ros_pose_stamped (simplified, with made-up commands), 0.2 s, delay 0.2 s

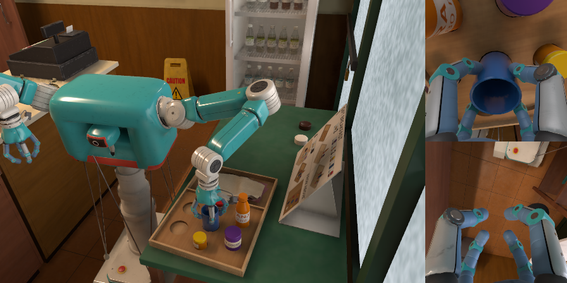R 329 -164 221, 0 -1 -100, 54 84 -1, 32, tips 0 -22 123, 23 0 123, 0 23 123, -23 0 123. L 312 450 68, -1 1 -100, 92 39 0, 48, tips 0 30 123, 31 0 122, 0 -31 123, -32 0 123. Base. Camera 1031 651 841, -81 -21 -55, -23 97 -3
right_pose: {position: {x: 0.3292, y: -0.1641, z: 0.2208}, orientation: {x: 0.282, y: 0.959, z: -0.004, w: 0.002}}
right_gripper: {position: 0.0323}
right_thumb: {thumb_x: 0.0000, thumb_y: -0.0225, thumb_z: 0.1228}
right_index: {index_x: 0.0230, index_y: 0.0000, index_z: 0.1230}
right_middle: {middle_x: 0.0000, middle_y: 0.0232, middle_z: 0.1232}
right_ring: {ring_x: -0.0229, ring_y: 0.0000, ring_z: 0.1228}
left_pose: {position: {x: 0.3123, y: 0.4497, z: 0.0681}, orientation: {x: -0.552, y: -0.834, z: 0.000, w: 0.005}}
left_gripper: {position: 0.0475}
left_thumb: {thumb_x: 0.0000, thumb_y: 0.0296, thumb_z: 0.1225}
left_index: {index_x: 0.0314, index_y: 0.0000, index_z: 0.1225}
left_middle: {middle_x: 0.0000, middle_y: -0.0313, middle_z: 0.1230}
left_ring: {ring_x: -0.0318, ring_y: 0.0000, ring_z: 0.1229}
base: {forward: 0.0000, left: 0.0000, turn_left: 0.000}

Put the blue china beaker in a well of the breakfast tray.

right_gripper: {position: 0.0324}
right_index: {index_x: 0.0235, index_y: 0.0000, index_z: 0.1236}
right_middle: {middle_x: 0.0000, middle_y: 0.0231, middle_z: 0.1233}
right_ring: {ring_x: -0.0235, ring_y: 0.0000, ring_z: 0.1229}
left_pose: {position: {x: 0.3122, y: 0.4499, z: 0.0585}, orientation: {x: -0.552, y: -0.834, z: 0.000, w: 0.004}}
left_gripper: {position: 0.0329}
left_thumb: {thumb_x: 0.0000, thumb_y: 0.0151, thumb_z: 0.1171}
left_index: {index_x: 0.0084, index_y: -0.0040, index_z: 0.1135}
left_middle: {middle_x: -0.0010, middle_y: -0.0074, middle_z: 0.1130}
left_ring: {ring_x: -0.0088, ring_y: -0.0040, ring_z: 0.1139}
base: {forward: -0.0001, left: 0.0000, turn_left: 0.000}
